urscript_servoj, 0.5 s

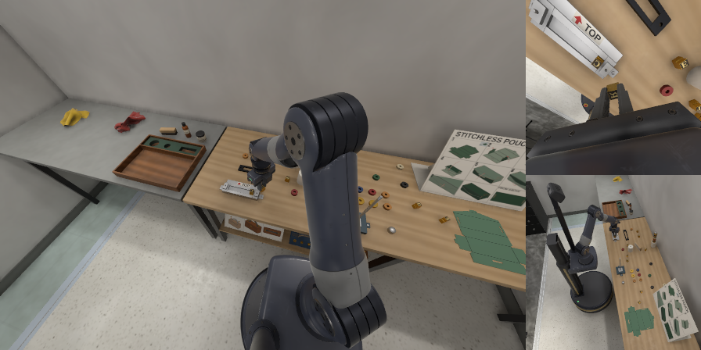R joints -38 42 90 0 48 -19, 419 276 105, 0 0 -100, 84 -54 0, 17. Torso joints 528. Base. Camera 12 172 745, 58 14 -80, 24 -97 0
servoj([-0.6571, 0.7328, 1.5651, -0.0029, 0.8443, -0.3383])
rq_move(216)
set_torso([0.528])
set_base([0.000, 0.000, 0.0000])

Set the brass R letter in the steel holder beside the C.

servoj([-0.7614, 0.8775, 1.3831, 0.0052, 0.8781, -0.7793])
rq_move(255)
set_base([0.000, 0.000, -0.0001])
